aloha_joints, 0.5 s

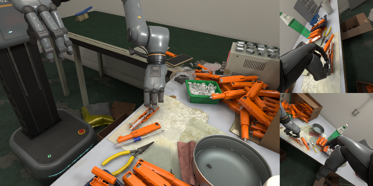R joints 59 65 -31 124 64 -98 60, 559 -174 1036, 0 0 -100, 100 0 0, 96, tips 17 -13 122, 29 106 123, 6 107 125, -18 107 121. L joints 91 43 -100 75 116 -33 -23, 697 60 787, 5 5 -100, -50 87 2, 1, tips 18 -33 108, 25 -57 109, 6 -44 67, -13 -42 60. Torso joints 519. Camera 956 -388 1192, -46 67 -57, 82 58 2
[1.595, 0.745, -1.752, 1.301, 2.024, -0.577, -0.400, 0.01, 0.018, -0.033, 0.108, 0.025, -0.057, 0.109, 0.006, -0.044, 0.067, -0.013, -0.042, 0.060, 1.038, 1.137, -0.535, 2.157, 1.125, -1.709, 1.041, 1.00, 0.017, -0.013, 0.122, 0.029, 0.106, 0.123, 0.006, 0.107, 0.125, -0.018, 0.107, 0.121, 0.519]

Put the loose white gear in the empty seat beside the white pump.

[1.474, 0.528, -1.491, 0.893, 2.168, -0.917, -0.769, 0.00, 0.018, -0.037, 0.107, 0.025, -0.053, 0.108, 0.006, -0.045, 0.067, -0.013, -0.042, 0.060, 1.040, 1.136, -0.535, 2.158, 1.126, -1.711, 1.042, 1.00, 0.017, -0.013, 0.122, 0.029, 0.106, 0.124, 0.006, 0.107, 0.125, -0.018, 0.107, 0.121, 0.519]
